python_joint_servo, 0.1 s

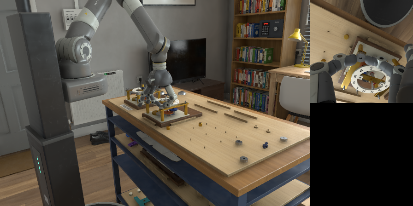R joints -24 41 -67 137 50 50 156, 354 -205 110, 1 0 -100, -19 98 0, 16, tips 0 -22 159, 30 106 170, 0 17 160, -30 106 171. Torso joints 835. Base. Camera -375 -1000 461, 63 72 -30, 74 -67 -5
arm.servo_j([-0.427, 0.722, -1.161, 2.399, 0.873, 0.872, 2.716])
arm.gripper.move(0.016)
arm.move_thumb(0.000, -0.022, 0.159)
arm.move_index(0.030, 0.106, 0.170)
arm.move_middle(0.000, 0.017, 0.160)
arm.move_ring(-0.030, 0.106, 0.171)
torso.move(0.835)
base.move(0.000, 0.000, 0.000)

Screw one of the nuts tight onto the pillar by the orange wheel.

arm.servo_j([-0.422, 0.722, -1.155, 2.396, 0.871, 0.871, 2.708])
arm.gripper.move(0.001)
arm.move_thumb(0.000, -0.010, 0.153)
arm.move_index(0.030, 0.103, 0.172)
arm.move_middle(0.000, -0.001, 0.151)
arm.move_ring(-0.030, 0.104, 0.172)
